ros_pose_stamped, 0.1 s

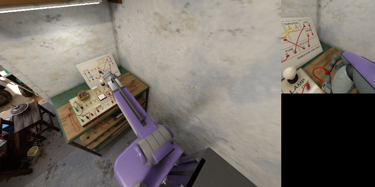R 751 -139 1031, 45 21 -87, 33 -94 -6, 0, tips 17 38 103, 21 58 104, 7 32 69, -8 28 64, -17 31 56. Base. Head -42 50. Camera 14 119 1673, 48 -43 -76, -67 -74 0
pose: {position: {x: 0.7506, y: -0.1388, z: 1.0305}, orientation: {x: -0.955, y: -0.153, z: -0.245, w: 0.069}}
gripper: {position: 0.0000}
thumb: {thumb_x: 0.0171, thumb_y: 0.0382, thumb_z: 0.1032}
index: {index_x: 0.0212, index_y: 0.0584, index_z: 0.1041}
middle: {middle_x: 0.0067, middle_y: 0.0319, middle_z: 0.0693}
ring: {ring_x: -0.0082, ring_y: 0.0284, ring_z: 0.0643}
little: {little_x: -0.0169, little_y: 0.0311, little_z: 0.0562}
base: {forward: 0.0000, left: 0.0000, turn_left: 0.000}
head: {pan: -0.734, tilt: 0.866}

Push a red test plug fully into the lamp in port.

pose: {position: {x: 0.7600, y: -0.1063, z: 1.0186}, orientation: {x: -0.952, y: -0.033, z: -0.296, w: 0.071}}
thumb: {thumb_x: 0.0194, thumb_y: 0.0503, thumb_z: 0.0958}
index: {index_x: 0.0209, index_y: 0.0468, index_z: 0.0962}
middle: {middle_x: 0.0066, middle_y: 0.0317, middle_z: 0.0699}
ring: {ring_x: -0.0086, ring_y: 0.0285, ring_z: 0.0628}
little: {little_x: -0.0162, little_y: 0.0311, little_z: 0.0575}
base: {forward: 0.0000, left: -0.0002, turn_left: 0.000}
